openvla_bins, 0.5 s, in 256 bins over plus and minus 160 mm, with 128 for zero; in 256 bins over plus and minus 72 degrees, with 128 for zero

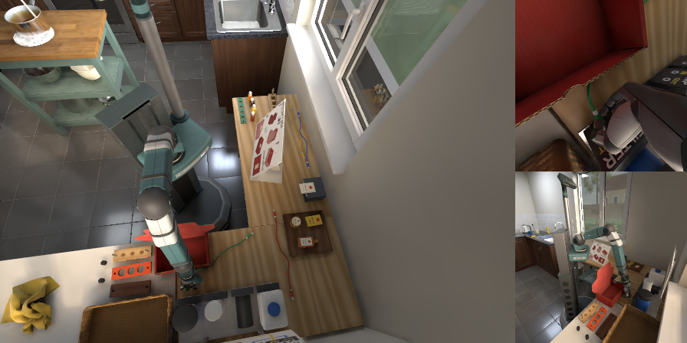R -329 551 1087, -51 80 31, 74 22 64, 3, tips 18 33 107, 18 58 108, 6 45 62. Base. Camera 2037, 6 -44 -89

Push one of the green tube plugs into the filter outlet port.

117 132 129 131 126 129 0 128 128 128 128 128 128 128 128 128 128 128 128
